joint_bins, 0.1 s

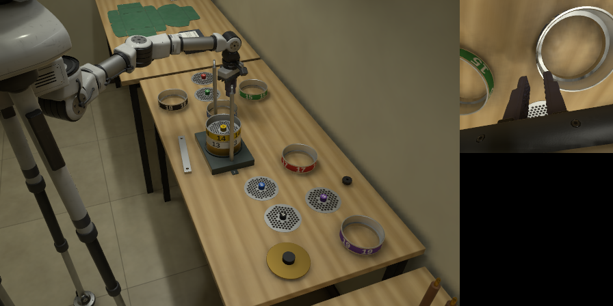R joints -30 88 99 47 84 82 63, 919 73 81, 0 0 -100, -99 -16 0, 20. Torso joints 664. Base. Camera -63 -1080 1034, 49 58 -65, 76 -65 0

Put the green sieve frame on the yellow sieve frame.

127 129 128 131 128 128 127 47 128 143 130 128
